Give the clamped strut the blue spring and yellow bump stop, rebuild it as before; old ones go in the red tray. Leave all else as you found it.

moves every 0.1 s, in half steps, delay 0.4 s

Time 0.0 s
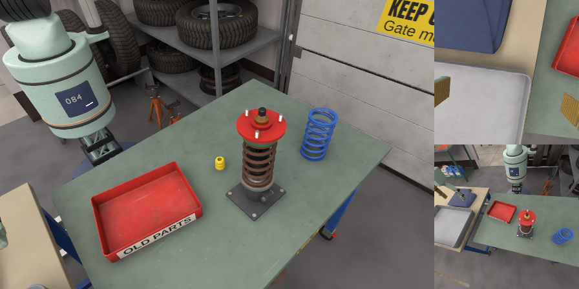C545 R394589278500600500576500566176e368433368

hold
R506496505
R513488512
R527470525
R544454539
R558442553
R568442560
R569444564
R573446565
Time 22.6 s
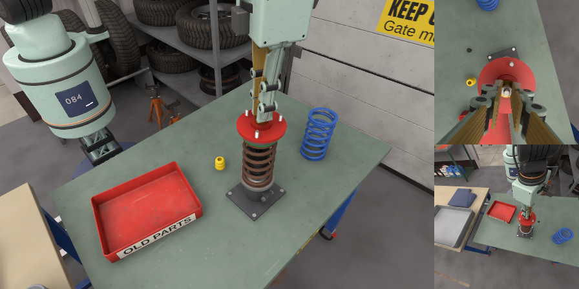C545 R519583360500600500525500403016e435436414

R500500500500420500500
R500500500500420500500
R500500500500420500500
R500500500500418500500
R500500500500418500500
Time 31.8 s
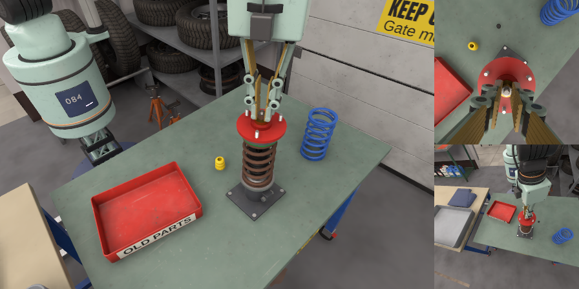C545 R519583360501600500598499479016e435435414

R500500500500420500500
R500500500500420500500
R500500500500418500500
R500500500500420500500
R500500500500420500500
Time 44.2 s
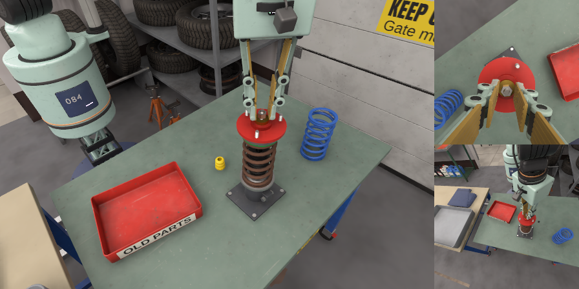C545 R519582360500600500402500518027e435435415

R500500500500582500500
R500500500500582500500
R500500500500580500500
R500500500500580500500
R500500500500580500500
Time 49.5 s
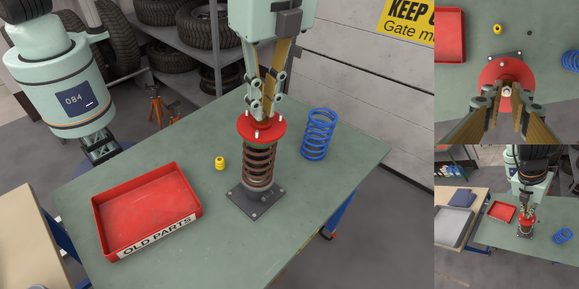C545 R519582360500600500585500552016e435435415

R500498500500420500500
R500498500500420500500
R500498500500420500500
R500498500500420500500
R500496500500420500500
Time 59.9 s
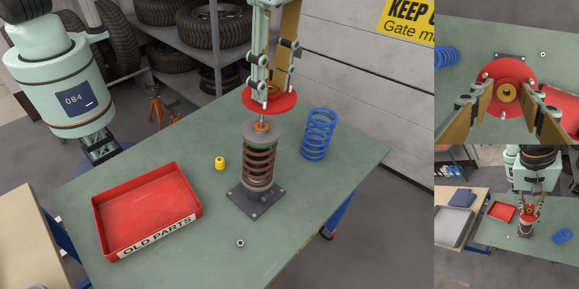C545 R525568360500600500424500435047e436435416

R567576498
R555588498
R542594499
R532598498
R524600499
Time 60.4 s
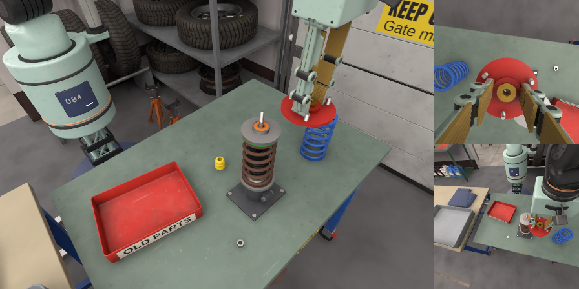C545 R547581359498600501424499435047e454456412

R518602498
R514600500
R512602499
R510602499
R506602499
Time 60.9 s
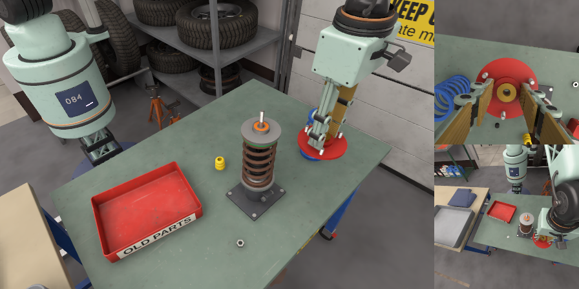C545 R556608359499600501424499435047e465475409

R504596498
R502590498
R500576500
R498564500
R498548500
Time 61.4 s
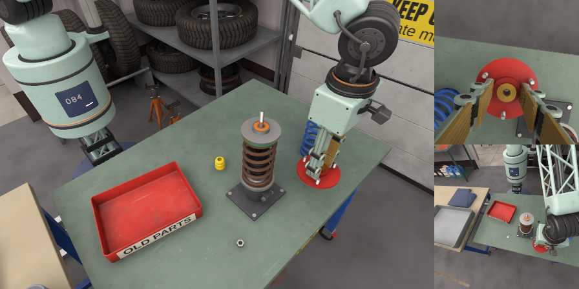C545 R560636358499600501424500435047e472492406

R498536500
R498520500
R500514500500500500515
R500508500500500500500
hold
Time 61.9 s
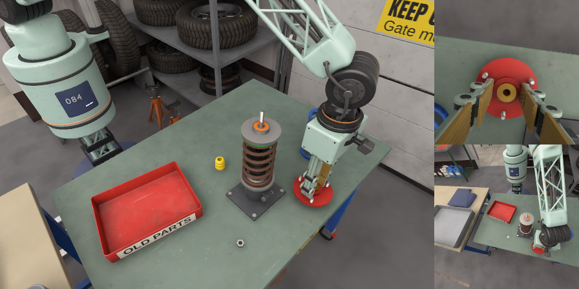C545 R560654358500600500424500435047e475503404

hold
R500502500
hold
hold
R500488500
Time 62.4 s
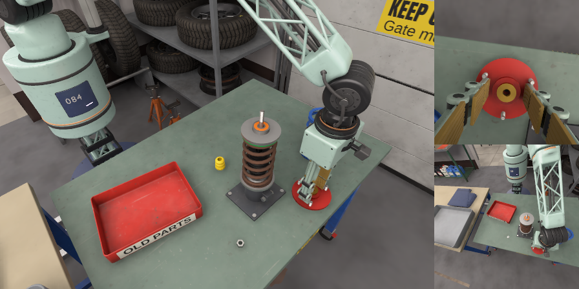C545 R560657358500600500424500435062e475504404

R500470500
R500438500
R498416500
R494398497
R491396495
R485396490
R479396488502500502496
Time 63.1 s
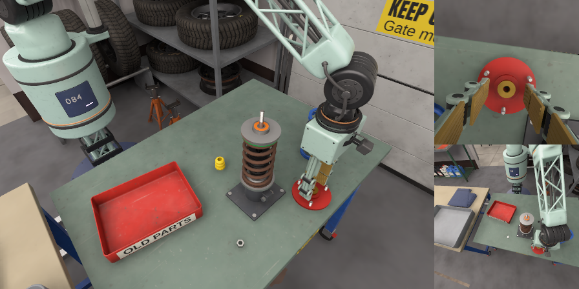C545 R560648358500600500424500435063e473495405

R472400483
R464406478
R453412472
R443416467
R435422468
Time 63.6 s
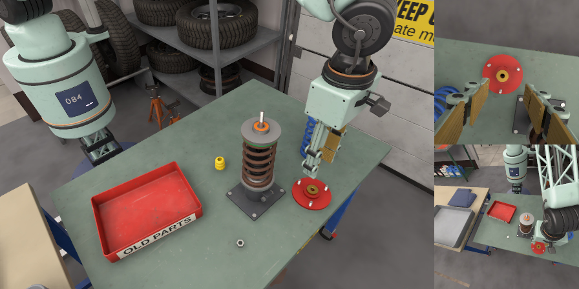C545 R556619356501600500424501435059e464475406

R430426474
R427428490
R427430508
R432438535
R438454551
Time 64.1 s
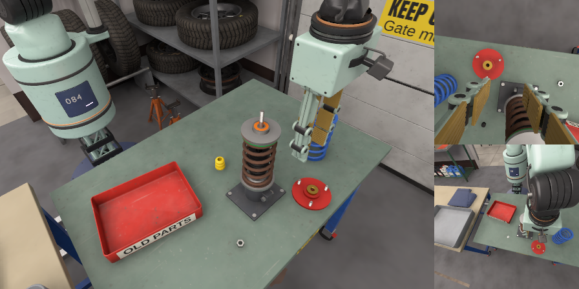C545 R541596348501600500424501435058e450456405

R450486553
R463516542
R479544526
R492552513
R500546504
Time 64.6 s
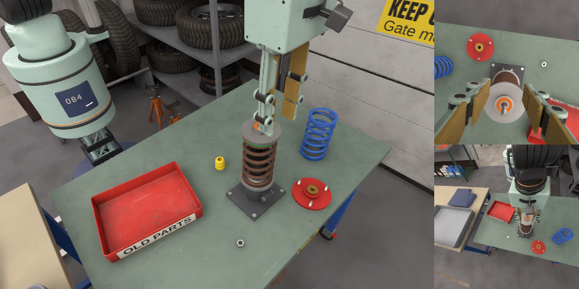C545 R523581355502600499424501435058e435437413

R500530500
R500510500
hold
R500500500500500500473
hold
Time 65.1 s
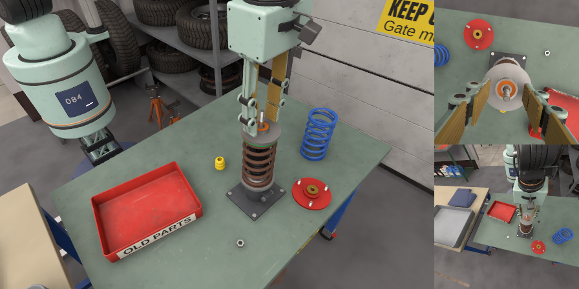C545 R519591360500600500424500435058e438439412

R500500500
hold
hold
hold
hold
hold
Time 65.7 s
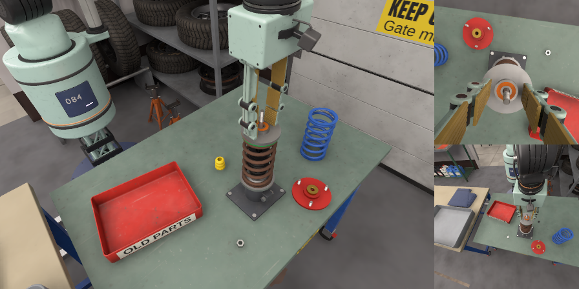C545 R519592360500600500424500435043e438439412

R500492500
R500480500
R500462500
R500448500
R500434500
R500430502
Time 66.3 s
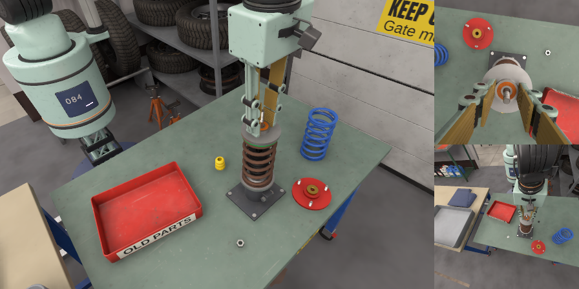C545 R519590360500600500424500435039e437439413

R507434511
R515450524
R527482545
R539510563
R546536574
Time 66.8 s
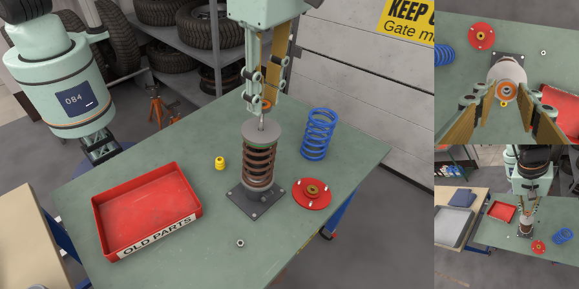C545 R519573361501600500424501435039e432432417

R544550573
R539566565
R530580554
R524592541
R518596532
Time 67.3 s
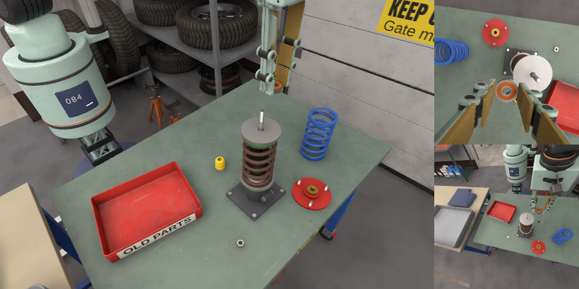C545 R529577377499600500424499435039e439434425

R515598524
R512600519
R508602515
R507602513
R505602511
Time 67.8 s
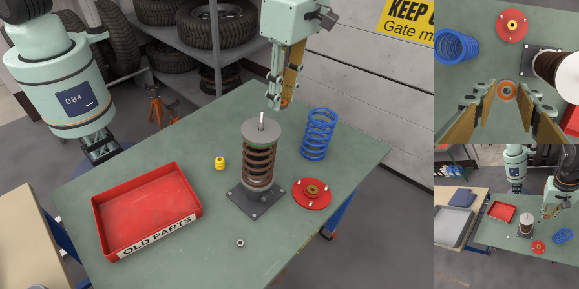C545 R536601388499600500424499435039e451445427

R503602506
R504604504
R502600502
R500596502
R500586500
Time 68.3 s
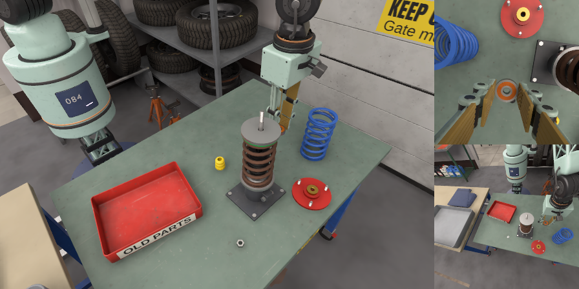C545 R538629392499600500424499435039e463461424

R500566500
R500548500
R498530500
R500518500498500498519
hold
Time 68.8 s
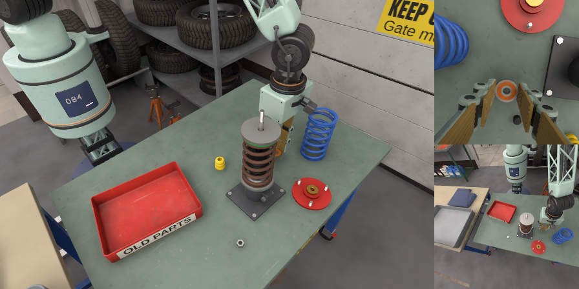C545 R538654392499600501424500435039e471477421

hold
hold
hold
hold
R500486500
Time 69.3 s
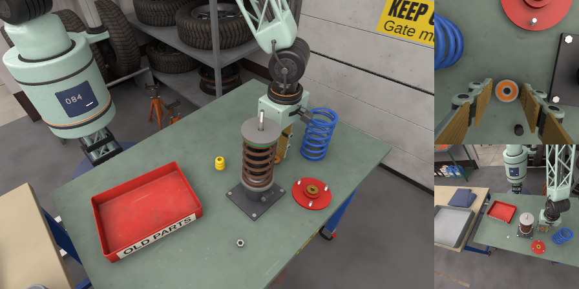C545 R538658392500600500424500435058e473479420

R500468500
R500438500
R500416498
R498400498
R498394498
R498392498
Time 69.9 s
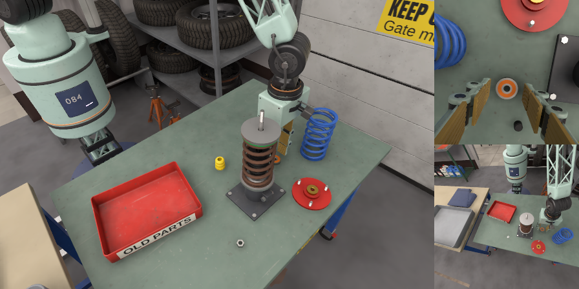C545 R538651392501600500424500435058e470474421

R498392496
R499394494
R497394494
R495394491
R495394489
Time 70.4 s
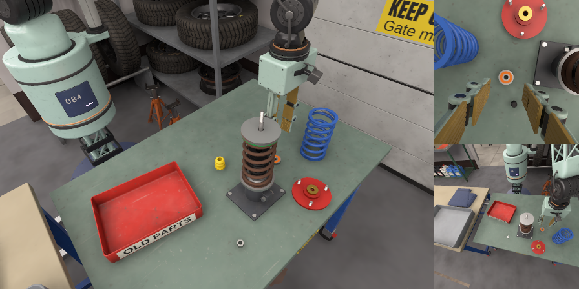C545 R538623392501600499424501435058e460455425

R493392487
R492394485502500502540
R490396481502500502540
R487400474502500502540
R478412463500500502540
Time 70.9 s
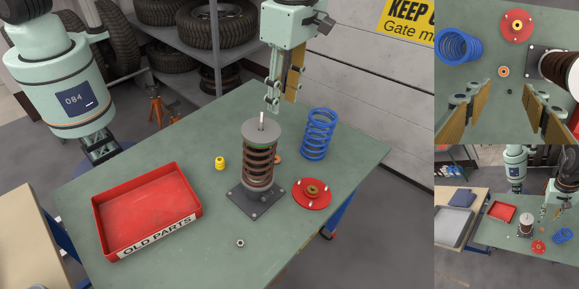C545 R536594389501600499424501435058e448440429

R470430448500500502540
R463468437502500502528
R458506427
R458542425
R458560429
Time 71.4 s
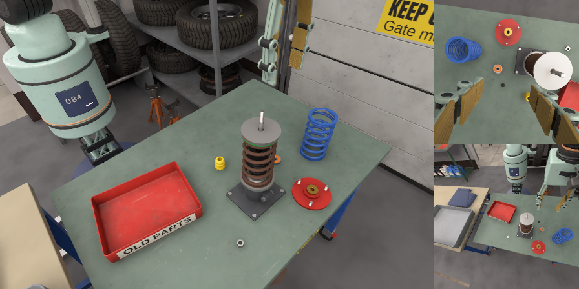C545 R531569381501600500424501435097e436430428

R466578444
R476588461
R488582481
R497566492
R498544500
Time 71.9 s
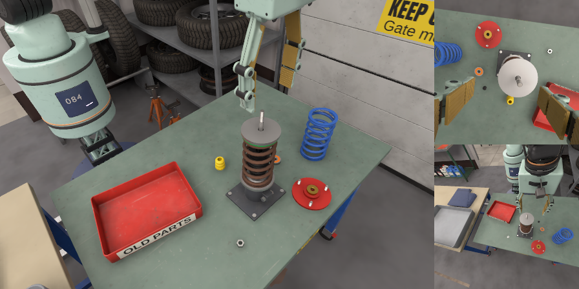C545 R520579362500600502424501435110e434434416

R500526502
R500510502
R500502500498500500500
R500500500
R502500500500500500471
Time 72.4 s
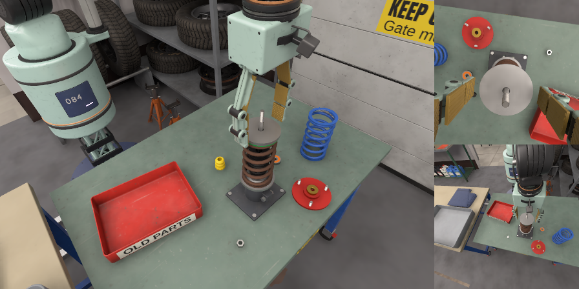C545 R519595360500600501424501435110e439441411

R500500500
hold
hold
R500500500
hold
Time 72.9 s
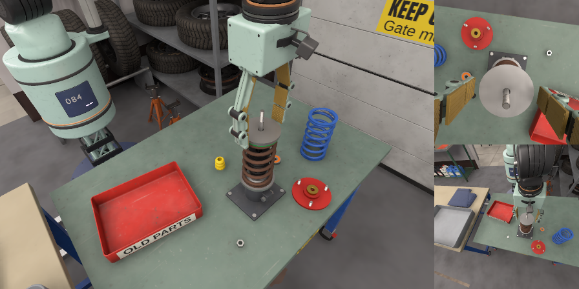C545 R519596360500600500424500435097e439441412

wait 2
R500490500
R500478500
R500456500
R500436500
R500418500
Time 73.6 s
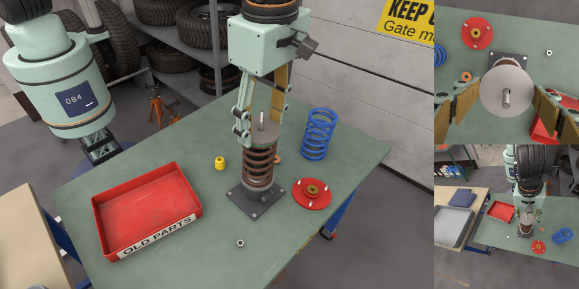C545 R519595360500600500424500435091e439441412

R500414502
R501422508
R502436516
R506468533
R508502549
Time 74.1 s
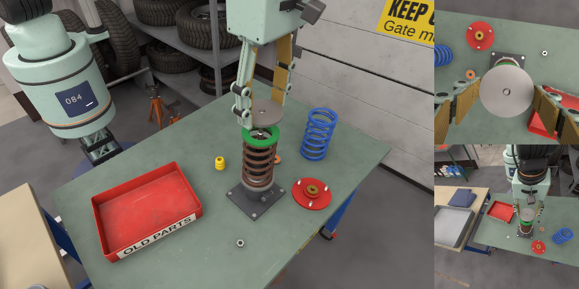C545 R519577360501600500424500435091e433433416

R511540562
R510562570
R510576570
R506580567
R501582564
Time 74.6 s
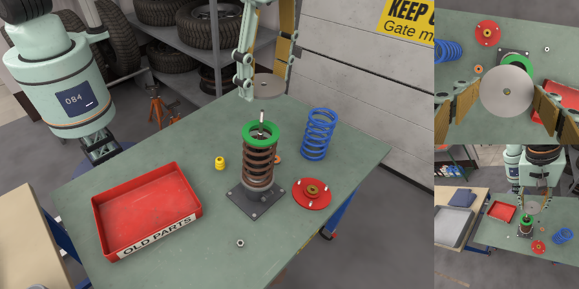C545 R520573370500600500424500435091e432429422

R495582564
R489580561
R483582560
R477582560
R471580557
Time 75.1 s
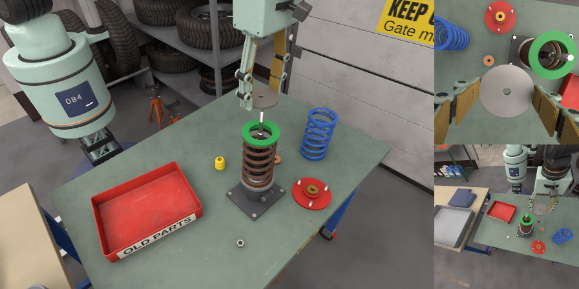C545 R521595389500600499424499435091e440434428

R466580554
R460580552
R458580550
R458582548
R459586544
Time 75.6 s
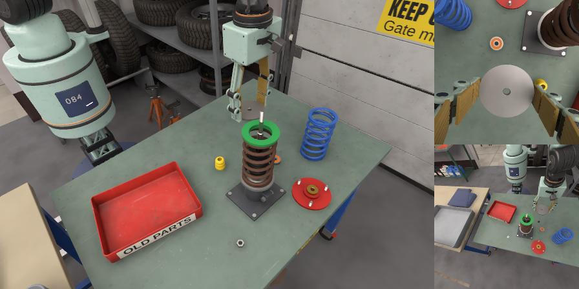C545 R515618405500600499424500435091e448439432

R463586540
R470586535
R479582526
R488564513
R496548504
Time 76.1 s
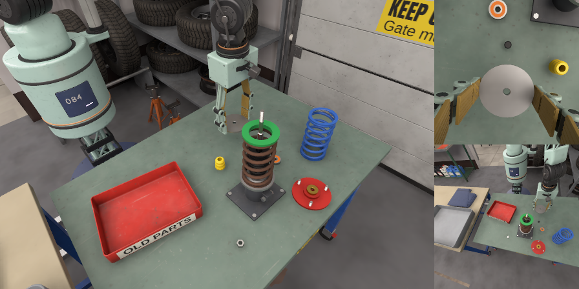C545 R504641417500600500424500435091e458449434

R498530500
R500518500500500500519
R498508500
R500502500
hold
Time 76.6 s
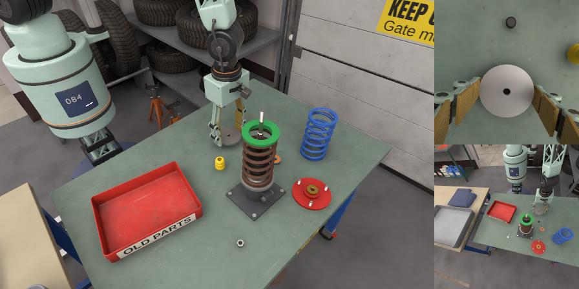C545 R501658421500600500424500435091e466461432

hold
hold
R500486500
R500466500
R500436496
R503414490
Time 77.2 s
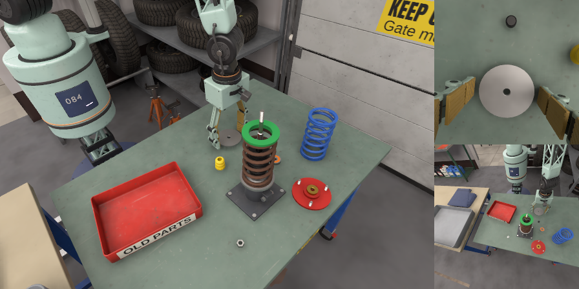C545 R501659421500600500424500435110e467462432

R504402480500500500500
R510400469500500500496
R513402455
R516406447
R519412440
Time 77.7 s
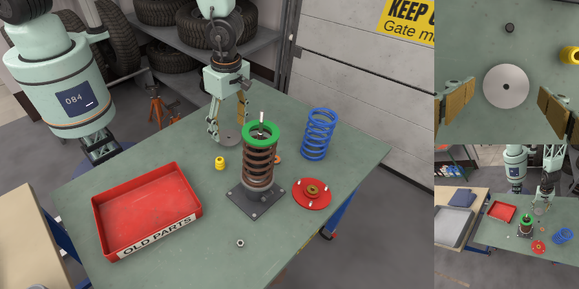C545 R501644419501600500424500435110e457448434

R520416434
R520420428
R522424426
R523428422
R523428420
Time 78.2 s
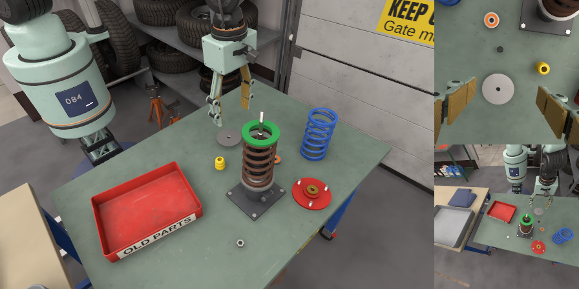C545 R505618406501600500424501435106e443434431

R526432416
R526436414
R526446410
R526456410
R525484420
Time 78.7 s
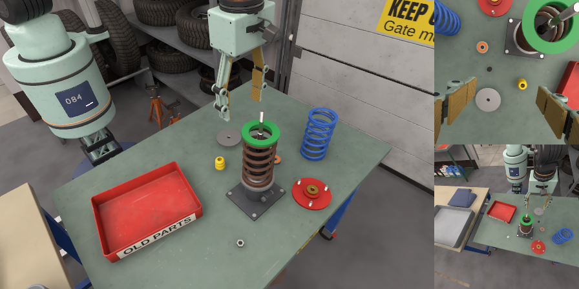C545 R511597385500600501424501435106e435431424

R519514438
R512542461
R506554483
R502546496
R500530500
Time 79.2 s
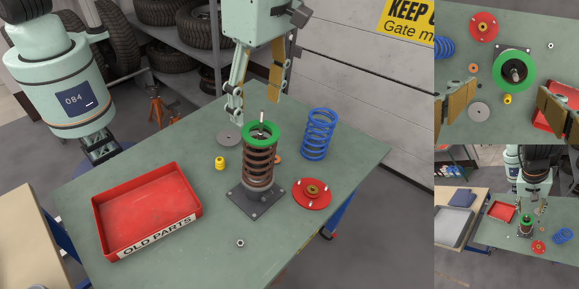C545 R517586363500600501424501435106e436437414

R500512500
hold
hold
R500500502500500500474
R500502500
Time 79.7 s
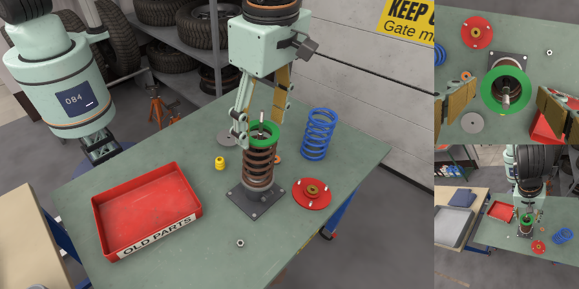C545 R518597360500600500424500435106e439441411

hold
hold
hold
hold
hold
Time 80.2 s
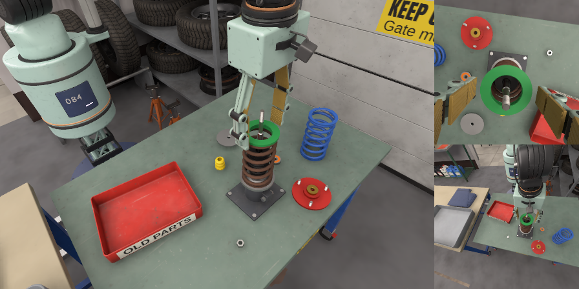C545 R518597360500600500424500435093e439441411

R500500500500500500504
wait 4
R500490500
R500474500
R500450502
R500432500
R500414500
R500410498
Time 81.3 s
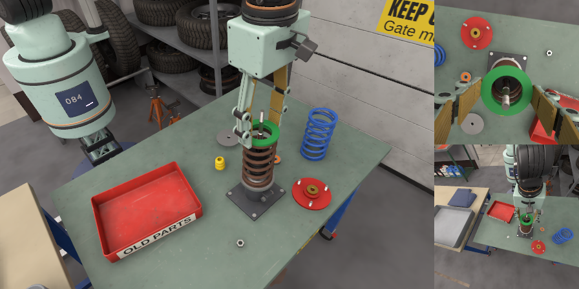C545 R518594360500600500424500435087e438440412

R497416494502502502500
R496434485502506502500
R489468469502508502500
R484502450500508500500
R479540437500508500500
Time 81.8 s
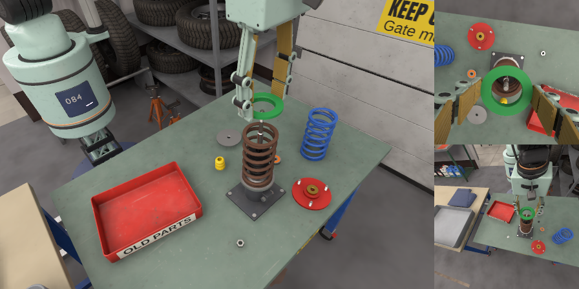C545 R518573359501600500424500435087e431431416

R477562433500506500500
R476578431498506500500
R473582437498506500500
R468582442496506498500
R464584448496506500500
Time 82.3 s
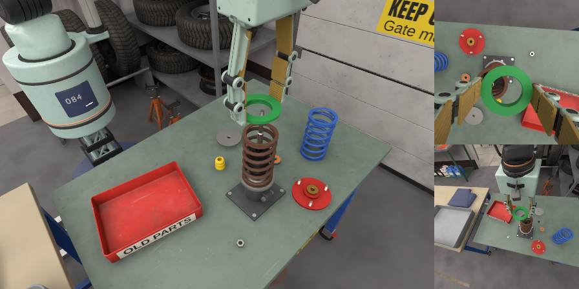C545 R514575346500600501419500441087e430436408

R457584453496506500500
R453582456498506500500
R446584462498506500500
R443582467498506500500
R441582473496506500500
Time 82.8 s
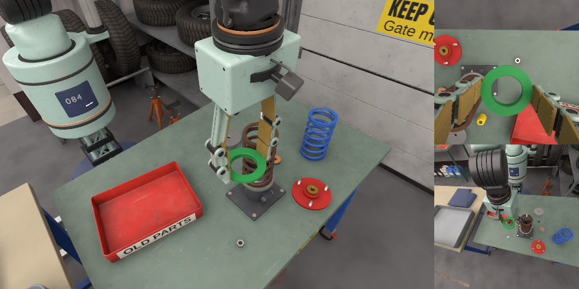C545 R505598331500600501416500446087e432447394

R438580477496506500500
R440584481498506500500
R444586484500506502500
R451590484500506502500
R459594487498506500500
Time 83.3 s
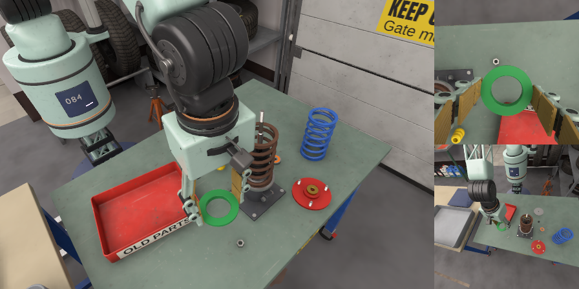C545 R489621322501600500413501450087e429455383

R469592490498504500500
R479584494498504500500
R490570497
R498550500498502500500
R500530500
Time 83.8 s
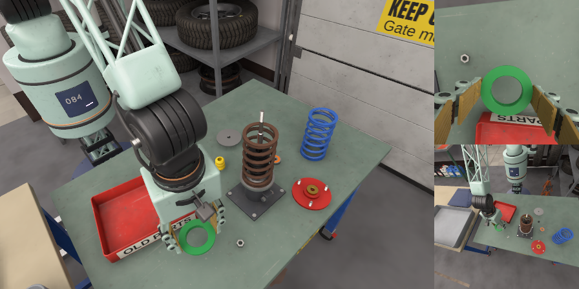C545 R477646318500600501411501455087e430467372

R500518500498500500519
R500508502
hold
hold
hold
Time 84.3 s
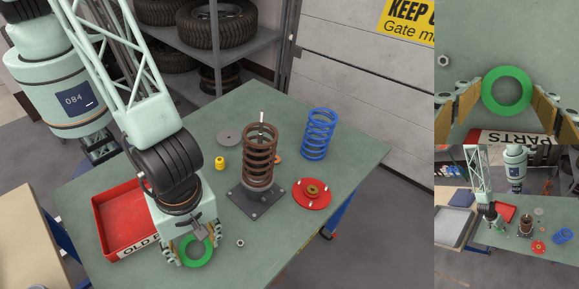C545 R476658317500600500410500457087e432476368

hold
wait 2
R500486500
R500468500
R504440500
R508420503
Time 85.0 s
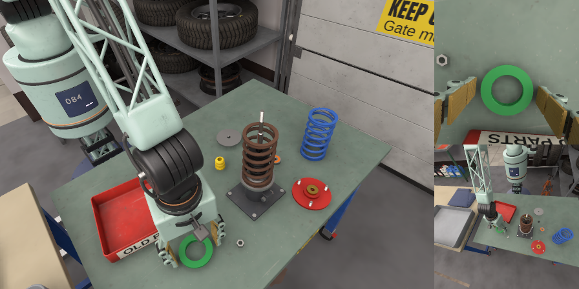C545 R476659318500600500410500457106e432476368

R519406508
R531404514502500502497
R544410517
R554414520
R566424526
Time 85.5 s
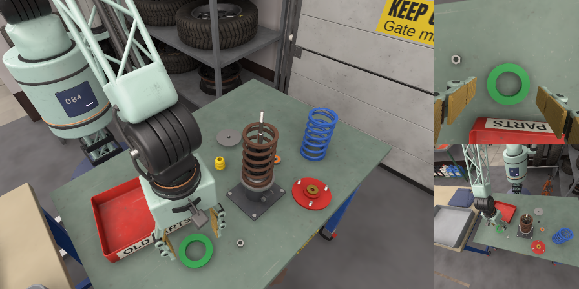C545 R478641318501600499410501456106e429464374

R571432530
R577438533
R581442533
R583446536
R582448538
